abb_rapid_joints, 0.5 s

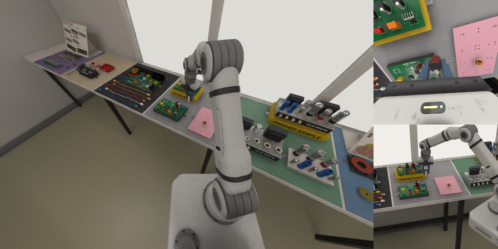R joints -12 39 85 0 56 51, 659 129 118, 1 0 -100, -62 -78 0, 28. Torso joints 521. Base. Head 0 53. Camera -2 150 682, 60 0 -80, 0 -100 0
MoveAbsJ [-12.2,39.2,84.5,-0.2,56.0,50.8], vmax, fine, tool0;
g_MoveTo 27.9;
Set_torso [521.4];
Set_base [0.0,0.0,0.0];
Set_head [0.0,53.0];

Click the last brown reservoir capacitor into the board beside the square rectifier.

MoveAbsJ [-16.9,42.5,78.2,-0.1,59.0,13.8], vmax, fine, tool0;
g_MoveTo 0.0;
Set_base [0.1,0.0,0.0];
